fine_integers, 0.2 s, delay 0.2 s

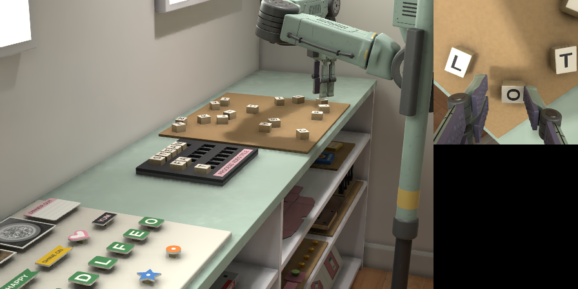R 723 -153 61, -1 0 -100, 100 -9 -1, 39. Base. Camera -855 1239 547, 80 -52 -30, -54 -84 0
72285,-15301,6108,-23115,-21129,68,3913,0,0,0

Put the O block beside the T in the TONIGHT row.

73115,-17001,5760,-23464,-20884,14,3914,-19,18,1
